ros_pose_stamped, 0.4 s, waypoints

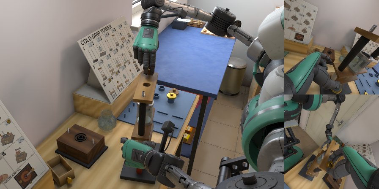R 451 -18 1161, 0 0 -100, -25 97 0, 17, tips 15 29 125, 24 61 126, 6 62 125, -10 42 56, -22 42 51. L 412 145 983, 21 -82 -53, -97 -24 0, 48, tips 15 -3 125, 15 -90 125, 6 -44 75, -10 -40 66, -21 -39 60. Base. Camera 186 704 1565, 31 -78 -55, -92 -40 4
right_pose: {position: {x: 0.4513, y: -0.0181, z: 1.1611}, orientation: {x: 0.128, y: -0.992, z: -0.002, w: 0.002}}
right_gripper: {position: 0.0168}
right_thumb: {thumb_x: 0.0148, thumb_y: 0.0294, thumb_z: 0.1248}
right_index: {index_x: 0.0241, index_y: 0.0606, index_z: 0.1259}
right_middle: {middle_x: 0.0059, middle_y: 0.0618, middle_z: 0.1248}
right_ring: {ring_x: -0.0105, ring_y: 0.0424, ring_z: 0.0559}
right_little: {little_x: -0.0218, little_y: 0.0416, little_z: 0.0508}
left_pose: {position: {x: 0.4118, y: 0.1451, z: 0.9834}, orientation: {x: 0.689, y: -0.539, z: 0.383, w: 0.297}}
left_gripper: {position: 0.0484}
left_thumb: {thumb_x: 0.0152, thumb_y: -0.0033, thumb_z: 0.1246}
left_index: {index_x: 0.0152, index_y: -0.0898, index_z: 0.1253}
left_middle: {middle_x: 0.0062, middle_y: -0.0437, middle_z: 0.0747}
left_ring: {ring_x: -0.0098, ring_y: -0.0401, ring_z: 0.0659}
left_little: {little_x: -0.0208, little_y: -0.0387, little_z: 0.0596}
base: {forward: 0.0000, left: 0.0000, turn_left: 0.000}

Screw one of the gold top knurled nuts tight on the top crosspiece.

right_pose: {position: {x: 0.4514, y: -0.0181, z: 1.1612}, orientation: {x: 0.127, y: -0.992, z: -0.002, w: 0.001}}
right_gripper: {position: 0.0016}
right_thumb: {thumb_x: 0.0162, thumb_y: 0.0404, thumb_z: 0.1219}
right_index: {index_x: 0.0221, index_y: 0.0527, index_z: 0.1239}
right_middle: {middle_x: 0.0057, middle_y: 0.0576, middle_z: 0.1234}
right_ring: {ring_x: -0.0107, ring_y: 0.0426, ring_z: 0.0558}
right_little: {little_x: -0.0213, little_y: 0.0414, little_z: 0.0511}
left_pose: {position: {x: 0.4190, y: 0.1169, z: 0.9853}, orientation: {x: 0.689, y: -0.539, z: 0.383, w: 0.297}}
left_gripper: {position: 0.0486}
left_thumb: {thumb_x: 0.0151, thumb_y: -0.0031, thumb_z: 0.1246}
left_index: {index_x: 0.0153, index_y: -0.0897, index_z: 0.1253}
left_middle: {middle_x: 0.0070, middle_y: -0.0437, middle_z: 0.0742}
left_ring: {ring_x: -0.0099, ring_y: -0.0402, ring_z: 0.0658}
left_little: {little_x: -0.0205, little_y: -0.0387, little_z: 0.0597}
